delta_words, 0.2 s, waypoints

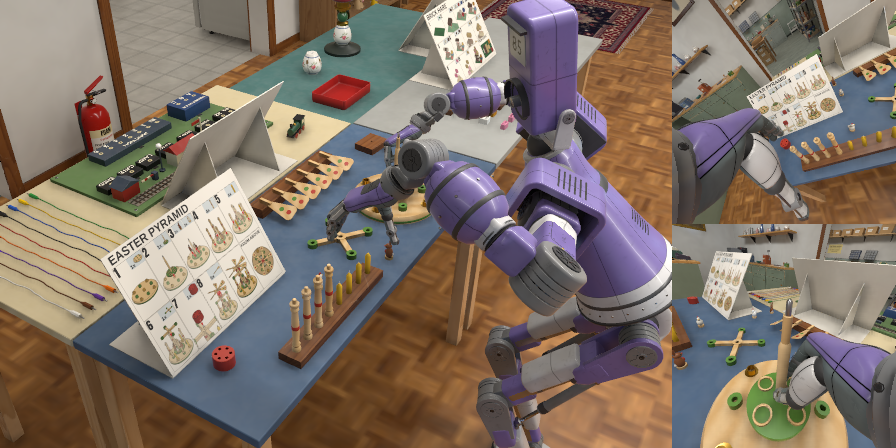R 172 1069 1758, -5 88 -48, -100 -4 3, 3, tips 15 34 124, 16 59 125, 7 45 62, -10 43 56. L 56 826 1126, 0 100 0, 96 0 -29, 96, tips 15 12 123, 21 -106 124, 4 -106 125, -13 -107 122. Base. Camera 1167, 0 58 81, 100 0 0

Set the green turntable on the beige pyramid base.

R down 4 tipaway 0 close 3t501511497i502489496m500500500r500500500 L right 0 B500500500
